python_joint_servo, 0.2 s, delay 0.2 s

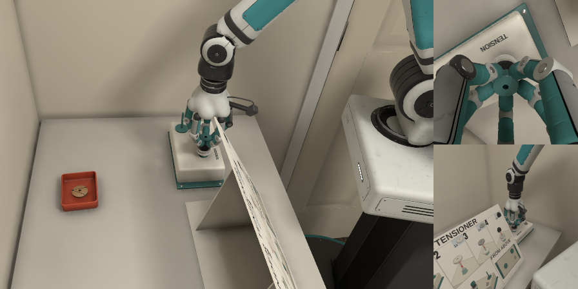R joints 0 21 122 0 38 -23, 500 -2 895, 0 0 -100, 92 38 0, 23, tips 0 -19 146, 18 -6 146, 12 15 146, -11 16 146, -19 -6 146. Torso joints 660. Base. Camera 485 765 1550, -1 -75 -66, -99 -9 12
arm.servo_j([0.008, 0.360, 2.124, 0.004, 0.655, -0.404])
arm.gripper.move(0.023)
arm.move_thumb(0.000, -0.019, 0.146)
arm.move_index(0.018, -0.006, 0.146)
arm.move_middle(0.012, 0.015, 0.146)
arm.move_ring(-0.011, 0.016, 0.146)
arm.move_little(-0.019, -0.006, 0.146)
torso.move(0.660)
base.move(0.000, 0.000, 0.000)

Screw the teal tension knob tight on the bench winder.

arm.servo_j([0.007, 0.359, 2.124, -0.002, 0.656, 0.247])
arm.gripper.move(0.008)
arm.move_thumb(0.000, -0.008, 0.139)
arm.move_index(0.003, -0.001, 0.136)
arm.move_middle(-0.001, 0.002, 0.136)
arm.move_ring(-0.001, 0.002, 0.136)
arm.move_little(-0.002, -0.001, 0.136)
